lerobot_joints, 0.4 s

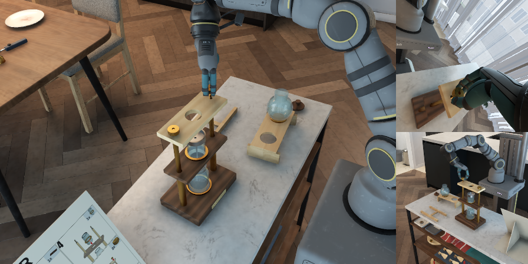R joints 33 39 37 62 11 102 -114, 480 -12 318, -1 0 -100, -43 90 0, 17, tips 12 23 105, 18 52 106, 3 52 105. Torso joints 574. Base. Camera 117 589 843, 41 -60 -69, -85 -52 -5
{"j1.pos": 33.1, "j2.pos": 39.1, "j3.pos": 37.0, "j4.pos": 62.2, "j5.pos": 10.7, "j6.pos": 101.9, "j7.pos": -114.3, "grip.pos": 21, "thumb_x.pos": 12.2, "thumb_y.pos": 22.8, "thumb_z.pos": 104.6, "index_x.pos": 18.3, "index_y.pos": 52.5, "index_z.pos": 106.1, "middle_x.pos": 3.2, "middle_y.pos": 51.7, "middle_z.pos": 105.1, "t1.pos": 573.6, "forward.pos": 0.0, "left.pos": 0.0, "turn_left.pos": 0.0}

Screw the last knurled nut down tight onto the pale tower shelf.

{"j1.pos": 33.0, "j2.pos": 39.5, "j3.pos": 36.9, "j4.pos": 62.7, "j5.pos": 10.5, "j6.pos": 101.2, "j7.pos": -114.5, "grip.pos": 3, "thumb_x.pos": 14.3, "thumb_y.pos": 40.5, "thumb_z.pos": 99.4, "index_x.pos": 17.1, "index_y.pos": 38.6, "index_z.pos": 101.1, "middle_x.pos": 4.0, "middle_y.pos": 46.9, "middle_z.pos": 103.0, "t1.pos": 573.7, "forward.pos": 0.1, "left.pos": -0.2, "turn_left.pos": 0.0}
